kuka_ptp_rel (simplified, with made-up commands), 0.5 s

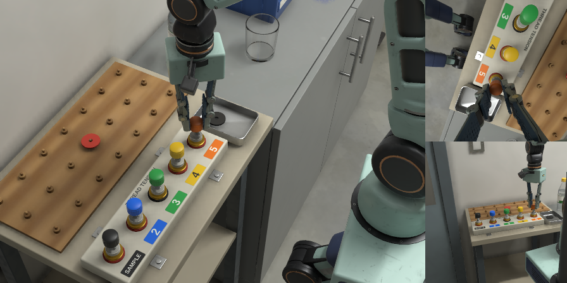R joints 17 11 10 119 -3 51 -126, 420 -55 98, 1 -1 -100, 86 51 0, 24. Torso joints 310. Camera 115 690 961, 22 -62 -76, -94 -35 1

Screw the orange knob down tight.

PTP_REL {A1 -5.69, A2 -0.09, A3 -6.33, A4 0.00, A5 1.57, A6 0.05, A7 54.41}
GRIP(18.6)
